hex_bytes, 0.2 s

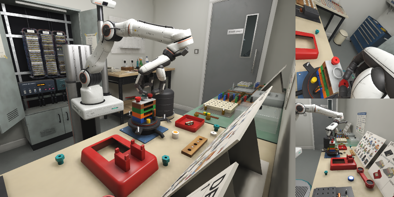R 10 193 699, -4 100 1, -100 -4 -6, 8, tips 25 46 155, 26 87 157, 9 63 92, -15 60 82, -31 58 74. Base. Camera 361, 0 29 96, 100 -1 0

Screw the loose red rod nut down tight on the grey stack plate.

8027FF7F5800800800EA77F878A81C7F58738298008018128008008007F1801809800800800
